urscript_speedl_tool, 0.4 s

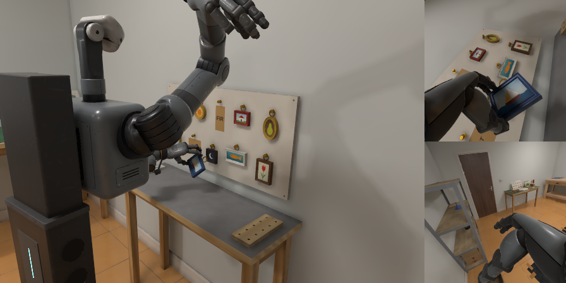R 71 -66 579, 70 71 6, 8 1 -100, 96, tips 17 -10 123, 29 104 124, 6 104 124, -13 40 66. L -82 431 1277, 61 53 59, -73 66 16, 69, tips 17 -5 124, 28 -90 125, 6 -91 125, -14 -43 56. Base. Camera 596, 1 26 96, 100 -2 0

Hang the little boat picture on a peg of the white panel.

speedl(in_tool([0.000, 0.000, 0.000, 0.00, 0.00, 0.00]), a=5) # right
rq_move(0) # right
set_thumb([0.000, 0.000, 0.000]) # right
set_index([0.000, 0.000, 0.000]) # right
set_middle([0.000, 0.000, 0.000]) # right
set_ring([0.000, 0.000, 0.000]) # right
speedl(in_tool([-0.124, 0.042, 0.021, 0.37, -0.24, -0.56]), a=5) # left
rq_move(110) # left
set_thumb([0.000, 0.000, 0.000]) # left
set_index([0.000, 0.000, 0.000]) # left
set_middle([0.000, 0.000, 0.000]) # left
set_ring([0.000, 0.000, 0.000]) # left
set_base([0.000, 0.000, 0.000])
